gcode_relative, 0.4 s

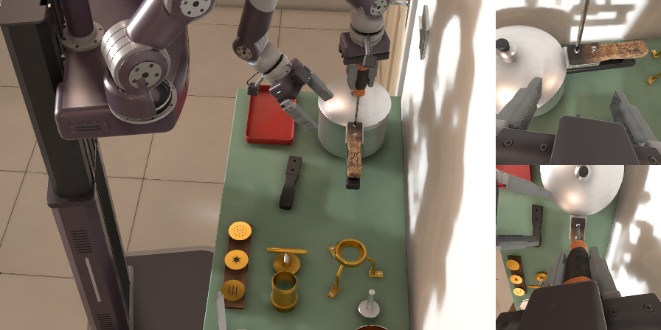R 515 -45 294, 0 0 -100, 100 9 0, 30. L 434 -11 177, 66 -35 -67, -47 -88 -1, 94. Base. Camera 185 -1315 1534, 4 65 -76, 100 -9 -2

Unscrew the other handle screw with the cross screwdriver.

T1 G91 G1 X1.7 Y-0.1 Z0.1 A0.3 B0.2 C37.8 S20.8
